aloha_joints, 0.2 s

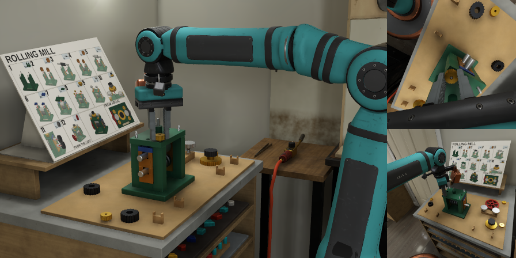R joints 16 -13 106 0 87 37, 504 -128 174, 0 0 -100, 79 61 0, 24. Camera -54 1172 576, 33 -91 -27, -94 -34 0
[0.278, -0.230, 1.848, -0.004, 1.521, 0.640, 0.22]

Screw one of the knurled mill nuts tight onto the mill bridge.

[0.277, -0.230, 1.848, -0.003, 1.524, 1.226, 0.00]
